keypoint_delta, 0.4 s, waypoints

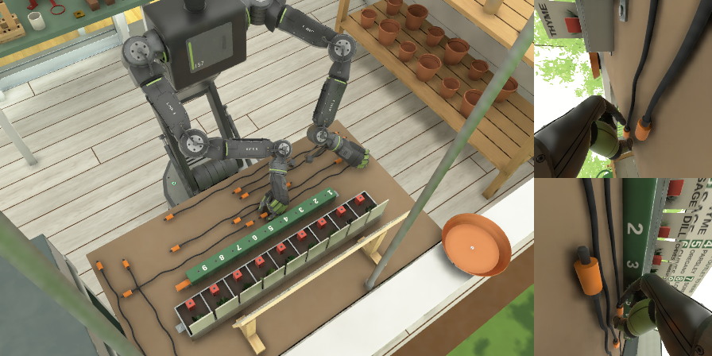R 32 1395 732, -62 61 -50, 62 -1 -78, 14, tips 15 26 124, 15 67 125, 6 44 74, -10 40 66, -22 39 60. L 388 1395 967, 65 61 45, -57 1 82, 14, tips 14 -26 124, 15 -67 125, 6 -44 74, -10 -40 66, -21 -39 60. Base. Camera 2206, 2 85 53, 100 -3 0

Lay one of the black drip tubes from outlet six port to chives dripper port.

R500501500504499495496499505t501504500i500496500m500500500r500500500l500500500 L501499500503501494495501505t501495500i500505500m500500500l500500500 B500500500
